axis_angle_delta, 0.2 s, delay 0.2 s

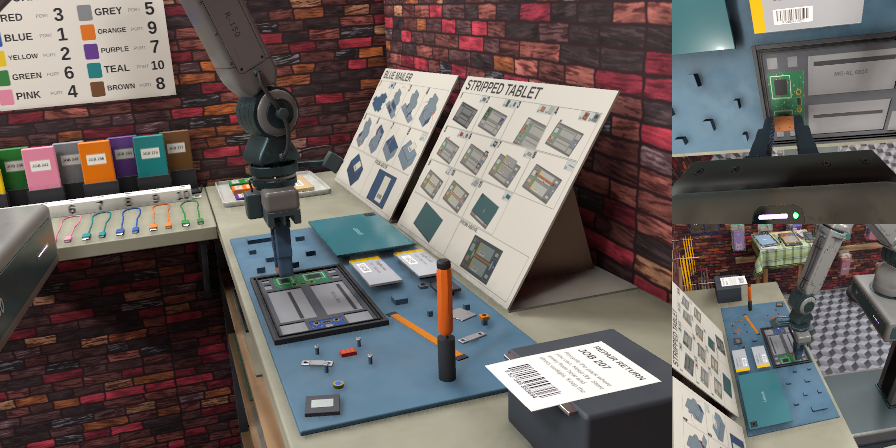R 485 181 38, 0 0 -100, 6 -100 0, 26. Base. Camera 406 -747 359, 17 95 -28, 98 -19 -8

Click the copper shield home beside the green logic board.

position: 0.0 0.0 -0.8; rotation: -0.07 0.14 0.99 0.1; gripper: 2.3
base: 0.0 0.0 0.0
